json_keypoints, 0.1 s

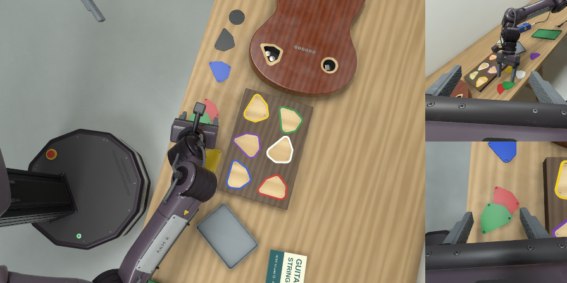R 551 -35 57, 31 48 -82, 85 -53 0, 75. L 479 200 328, 22 -93 -29, -91 -9 -39, 110. Camera 504 -238 993, 6 14 -99, 93 -37 0
{"right": {"points": [513.9, -93.6, 155.6, 510.6, -10.1, 57.3, 590.9, -60.9, 57.3]}, "left": {"points": [452.5, 311.5, 362.6, 419.5, 193.6, 302.4, 538.3, 205.8, 353.6]}}

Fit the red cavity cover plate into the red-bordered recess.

{"right": {"points": [517.0, -84.1, 139.0, 512.3, -2.0, 39.5, 593.0, -52.2, 39.6]}, "left": {"points": [452.2, 311.2, 362.7, 419.2, 193.3, 302.4, 538.0, 205.5, 353.8]}}
